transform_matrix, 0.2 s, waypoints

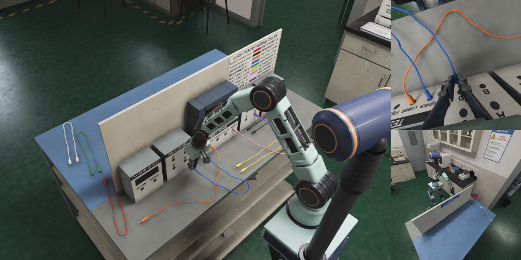R 553 85 899, 21 0 -98, 3 100 1, 11. Base. Camera -171 751 2096, 52 -49 -70, -68 -73 0
matrix: -0.978 0.029 0.207 0.553 0.030 1.000 0.002 0.085 -0.207 0.008 -0.978 0.899; gripper: 0.011
base: 0.000 0.000 0.000

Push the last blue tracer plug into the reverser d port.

matrix: -0.977 0.029 0.209 0.553 0.030 1.000 0.001 0.085 -0.209 0.008 -0.978 0.899; gripper: 0.000
